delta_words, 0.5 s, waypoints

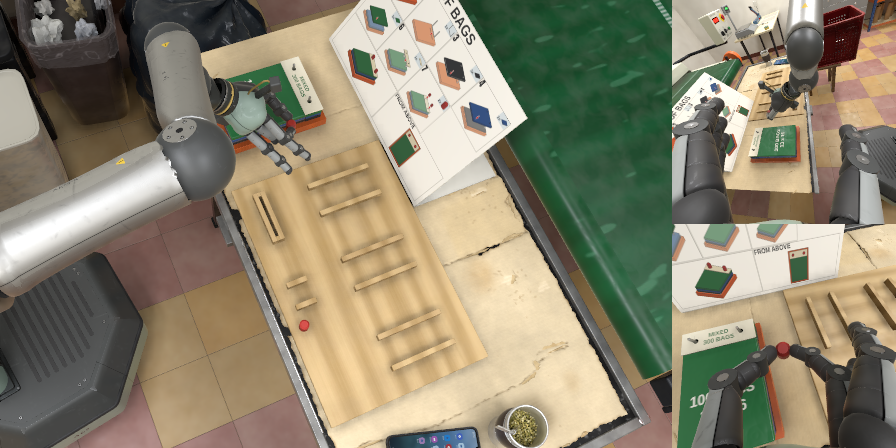R 44 1117 629, 72 68 12, 21 -4 -98, 12, tips 0 -17 145, 23 78 145, 0 13 146, -23 84 143. L -186 885 787, 53 41 -75, -84 35 -41, 126, tips 0 76 145, 23 -74 147, 0 -74 147, -23 -74 147. Base. Camera 2013, 11 93 36, 99 -12 0

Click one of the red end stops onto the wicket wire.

R left 28 down 5 away 137 tipaway 1 ccw 2 close 12t500508496i500500500m500486495r500505497 L right 0 tipaway 0 B500500500
